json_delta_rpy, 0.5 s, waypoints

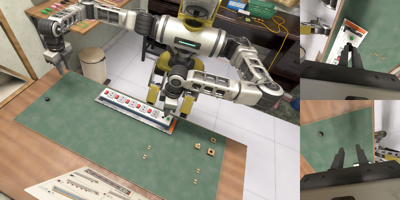R 339 -501 132, 0 0 -100, -99 11 0, 32. L 365 7 112, 0 0 -100, 99 16 0, 10. Base. Camera 824 10 728, -62 -11 -78, -31 94 11

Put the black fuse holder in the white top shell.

{"right": {"position": {"x": 0.0, "y": 0.2, "z": 0.0}, "rotation": {"roll": 0.2, "pitch": -0.1, "yaw": 0.0}}, "left": {"position": {"x": -2.5, "y": -8.8, "z": -15.1}, "rotation": {"roll": -0.3, "pitch": -0.1, "yaw": 0.0}, "grip": 0.00}}
